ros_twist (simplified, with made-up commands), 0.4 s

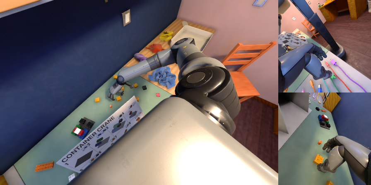R 490 -164 53, 0 0 -100, 21 98 0, 54, tips 17 11 123, 27 82 125, 6 83 125, -13 40 67. L 17 580 106, -1 0 -100, 12 99 0, 50, tips 17 -13 124, 27 -80 125, 6 -80 124, -13 -40 67. Base. Camera 101 -44 737, 38 -34 -86, -66 -75 0

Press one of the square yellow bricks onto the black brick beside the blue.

right_twist: {linear: {x: 0.000, y: -0.003, z: -0.040}, angular: {x: 0.02, y: -0.01, z: 0.02}}
right_gripper: {position: 0.045}
right_thumb: {thumb_x: 0.000, thumb_y: 0.013, thumb_z: 0.000}
right_index: {index_x: 0.000, index_y: -0.014, index_z: 0.000}
right_middle: {middle_x: 0.000, middle_y: -0.014, middle_z: 0.000}
right_ring: {ring_x: 0.000, ring_y: 0.000, ring_z: 0.000}
left_twist: {linear: {x: 0.000, y: 0.000, z: 0.000}, angular: {x: 0.00, y: 0.00, z: 0.00}}
left_gripper: {position: 0.050}
left_thumb: {thumb_x: 0.000, thumb_y: 0.000, thumb_z: 0.000}
left_index: {index_x: 0.000, index_y: 0.000, index_z: 0.000}
left_middle: {middle_x: 0.000, middle_y: 0.000, middle_z: 0.000}
left_ring: {ring_x: 0.000, ring_y: 0.000, ring_z: 0.000}
cmd_vel: {linear: {x: 0.000, y: 0.000}, angular: {z: 0.000}}
